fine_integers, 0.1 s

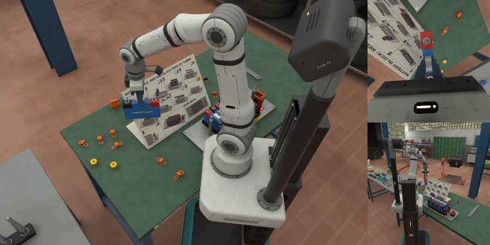R 440 -158 307, 0 0 -100, -19 98 0, 16. Base. Camera 167 630 1117, 8 -64 -76, -99 -11 -1
44035,-15754,30695,-3031,31256,65,1584,0,0,0

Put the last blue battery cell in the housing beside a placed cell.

37295,-19712,31177,-980,31386,64,787,-15,-1,0
